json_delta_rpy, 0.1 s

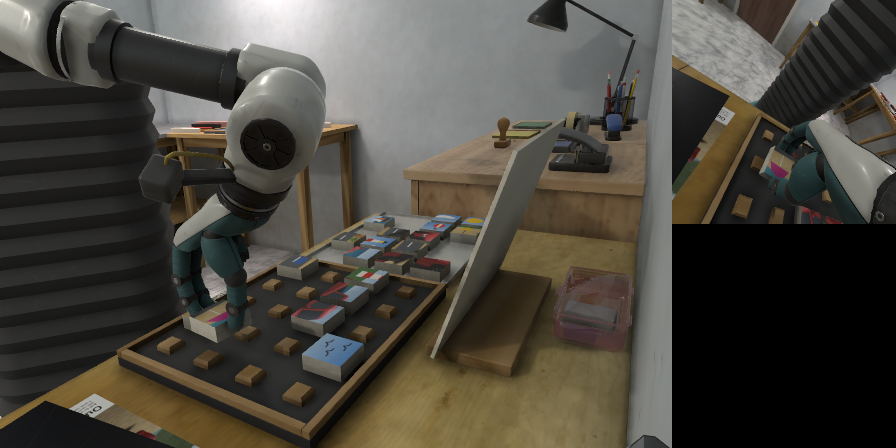R 213 -524 64, 2 1 -100, -56 83 0, 40, tips 15 20 124, 24 74 125, 7 74 125, -10 43 56, -22 42 50. Base. Camera 211 -995 292, 27 92 -29, 95 -29 -5

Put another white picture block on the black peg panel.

{"arm": {"position": {"x": -3.4, "y": -2.2, "z": -0.8}, "rotation": {"roll": 0.0, "pitch": 0.0, "yaw": 1.4}, "grip": 0.26}}
